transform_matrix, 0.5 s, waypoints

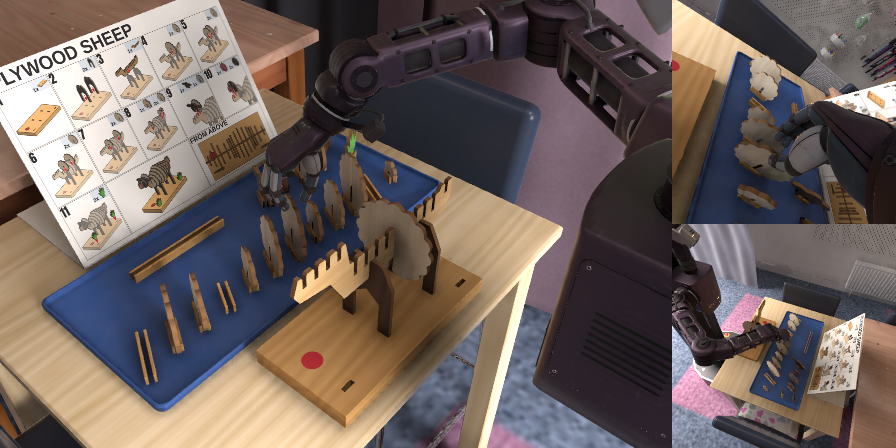R 534 -37 116, 0 0 -100, 46 89 0, 17, tips 13 25 104, 19 54 105, 5 54 105, -8 34 55, -18 33 50. Base. Camera -8 492 712, 50 -57 -65, -75 -66 0
matrix: -0.887 0.463 0.003 0.534 0.463 0.887 -0.001 -0.037 -0.003 0.000 -1.000 0.116; gripper: 0.017; thumb: 0.013 0.025 0.104; index: 0.019 0.054 0.105; middle: 0.005 0.054 0.105; ring: -0.008 0.034 0.055; little: -0.018 0.033 0.050
base: 0.000 0.000 0.000

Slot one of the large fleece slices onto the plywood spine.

matrix: -0.887 0.462 0.003 0.534 0.462 0.887 -0.001 -0.038 -0.003 0.001 -1.000 0.098; gripper: 0.016; thumb: 0.012 0.026 0.104; index: 0.019 0.052 0.105; middle: 0.005 0.051 0.104; ring: -0.008 0.034 0.056
